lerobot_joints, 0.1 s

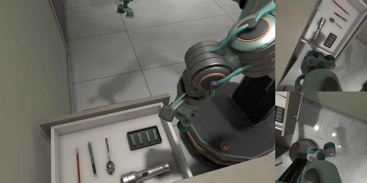R joints 151 24 24 97 44 -46 128, 554 -294 284, 9 7 -99, 43 -90 -2, 40. L joints 148 -9 -8 89 -26 -51 -152, 597 186 282, 10 -7 -99, 13 -99 8, 40. Torso joints 446. Camera 789 387 728, -24 -56 -79, -92 39 0
{"right_j1.pos": 150.9, "right_j2.pos": 24.5, "right_j3.pos": 24.2, "right_j4.pos": 97.4, "right_j5.pos": 44.1, "right_j6.pos": -45.9, "right_j7.pos": 127.8, "right_grip.pos": 100, "left_j1.pos": 148.3, "left_j2.pos": -9.2, "left_j3.pos": -8.0, "left_j4.pos": 89.3, "left_j5.pos": -26.4, "left_j6.pos": -51.2, "left_j7.pos": -151.7, "left_grip.pos": 100, "t1.pos": 445.9}

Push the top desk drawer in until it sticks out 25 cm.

{"right_j1.pos": 150.9, "right_j2.pos": 24.5, "right_j3.pos": 24.2, "right_j4.pos": 97.4, "right_j5.pos": 44.1, "right_j6.pos": -45.9, "right_j7.pos": 127.8, "right_grip.pos": 100, "left_j1.pos": 148.3, "left_j2.pos": -9.2, "left_j3.pos": -8.0, "left_j4.pos": 89.3, "left_j5.pos": -26.4, "left_j6.pos": -51.2, "left_j7.pos": -151.7, "left_grip.pos": 100, "t1.pos": 445.9}
